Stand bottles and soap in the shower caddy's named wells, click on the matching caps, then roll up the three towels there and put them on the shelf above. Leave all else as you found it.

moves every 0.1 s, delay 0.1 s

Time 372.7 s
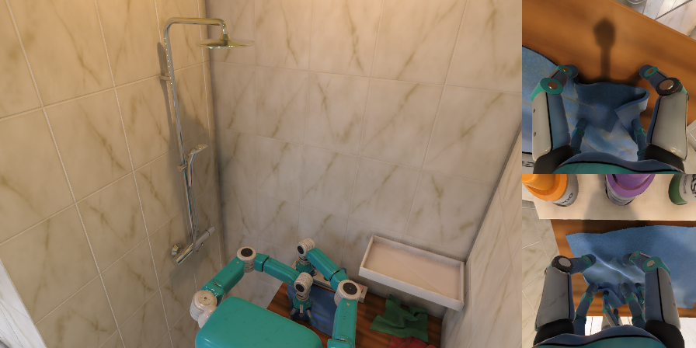C530 R559817541500600500528500404052t500467623i533500623m500533623r467500623e592772477 L550836504499600501419500442106t500560623i561500623m500441623r440500623e486779537

L497502498
L497502498m500501500
L497502498r508500501
L496503499m500499500r507500501
L496503499r506500501
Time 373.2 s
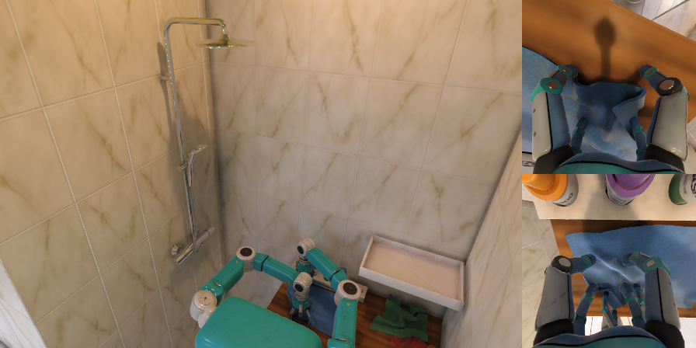C530 R559817541500600500528500404052t500467623i533500623m500533623r467500623e592772477 L549836504499600502419501442105t500560623i561500623m500442624r444500624e485778537

L496502499r504500501
Lm500499499r502500501
L496503499r501500501
L496503499m500499500r499500501
Lm500499500r498500501
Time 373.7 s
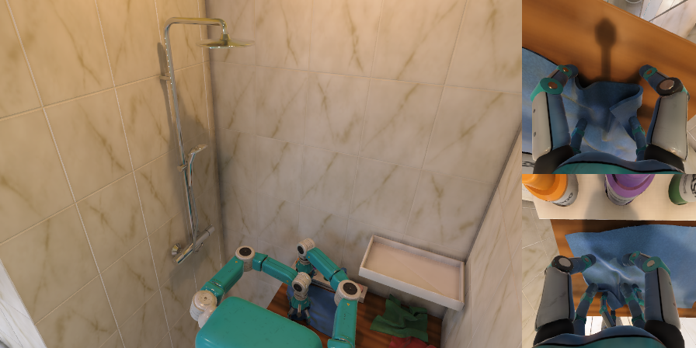C530 R559817541500600500528500404052t500467623i533500623m500533623r467500623e592772477 L547835504500600502419501442107t500560623i561500623m500440623r445500624e484778538

Lr497500500
Lr496500500
L498503499r495500500
Lt500495500i495500500m500504500r502500500
L498501499t500487500i487500500m500512500r510500499
L498499499i487500500m500512500
L499496499t500492500i489500500m500512500r510500500
L500493499t500496500m500505500r506500500
